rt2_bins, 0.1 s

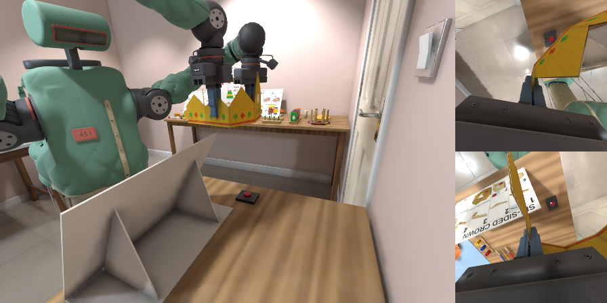R 546 208 333, 0 0 -100, -16 99 0, 1. L 488 420 322, -7 2 -100, -20 -98 0, 1. Base. Camera 969 -152 423, -69 64 -35, 70 72 -6

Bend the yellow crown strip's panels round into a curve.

0 124 125 128 128 128 140 254 132 131 128 128 128 115 255 128 128 128
